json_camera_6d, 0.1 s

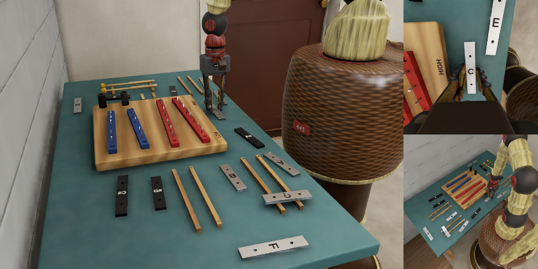R 45 -99 1214, 2 89 45, 96 -15 25, 24. Base. Camera 488, -1 -89 -46
{"arm": {"position": [0.045, -0.099, 1.214], "rotation": [-0.289, -0.428, 0.856, 0.957, -0.146, 0.250], "gripper": 0.024}, "base": [0.000, 0.000, 0.000]}

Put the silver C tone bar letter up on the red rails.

{"arm": {"position": [0.045, -0.102, 1.213], "rotation": [-0.289, -0.428, 0.856, 0.957, -0.146, 0.250], "gripper": 0.016}, "base": [0.000, 0.000, 0.000]}
